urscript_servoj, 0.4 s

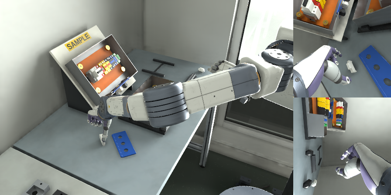R joints 22 43 -83 131 -61 -79 33, 428 -119 135, 83 -41 -37, 55 72 43, 17, tips 15 24 124, 15 69 126, 7 43 74, -10 41 66, -22 39 59. L joints 93 71 -126 87 81 -19 -5, 567 474 61, 9 21 -97, -90 43 0, 53, tips 15 0 125, 15 -93 126, 6 -44 74, -10 -40 66, -21 -39 60. Torso joints 730. Base. Camera -140 972 837, 55 -60 -59, -73 -68 0
servoj([0.3818, 0.7422, -1.4422, 2.2926, -1.0620, -1.3711, 0.5717]) # right
rq_move(210) # right
set_thumb([0.015, 0.024, 0.124]) # right
set_index([0.015, 0.069, 0.126]) # right
set_middle([0.007, 0.043, 0.074]) # right
set_ring([-0.010, 0.041, 0.066]) # right
set_little([-0.022, 0.039, 0.059]) # right
servoj([1.6272, 1.2462, -2.1931, 1.5267, 1.4069, -0.3364, -0.0799]) # left
rq_move(113) # left
set_thumb([0.015, 0.000, 0.125]) # left
set_index([0.015, -0.093, 0.126]) # left
set_middle([0.006, -0.044, 0.074]) # left
set_ring([-0.010, -0.040, 0.066]) # left
set_little([-0.021, -0.039, 0.060]) # left
set_torso([0.730])
set_base([0.000, 0.000, 0.0000])

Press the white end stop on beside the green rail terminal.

servoj([0.3816, 0.7434, -1.4420, 2.2935, -1.0618, -1.3709, 0.5723]) # right
rq_move(211) # right
set_middle([0.007, 0.043, 0.073]) # right
set_little([-0.021, 0.039, 0.059]) # right
servoj([1.4581, 1.2348, -1.9781, 1.3511, 2.0792, -0.4773, -0.6627]) # left
rq_move(112) # left
set_thumb([0.015, 0.000, 0.124]) # left
set_index([0.015, -0.094, 0.126]) # left
set_middle([0.006, -0.043, 0.073]) # left
set_ring([-0.010, -0.040, 0.065]) # left
set_base([0.000, 0.000, -0.0001])
